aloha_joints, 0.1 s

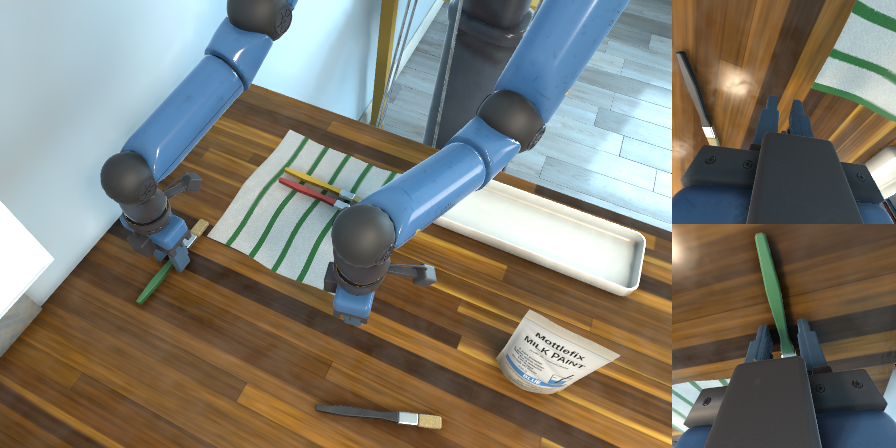R joints -3 42 38 0 -79 -6, 653 -188 15, 0 0 -100, 15 -99 0, 34. L joints -9 22 81 0 -103 -58, 559 143 68, -1 0 -100, -92 -39 1, 17. Torso joints 831. Base. Camera 835 306 797, -44 -33 -84, -60 80 1
[-0.149, 0.376, 1.422, 0.004, -1.803, -1.019, 0.18, -0.048, 0.725, 0.661, 0.000, -1.386, -0.102, 0.36, 0.831, 0.000, 0.000, 0.000]

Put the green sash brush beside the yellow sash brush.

[-0.053, 0.477, 1.262, -0.002, -1.738, -1.063, 0.18, -0.048, 0.725, 0.662, 0.000, -1.387, -0.102, 0.36, 0.831, 0.000, 0.000, 0.000]
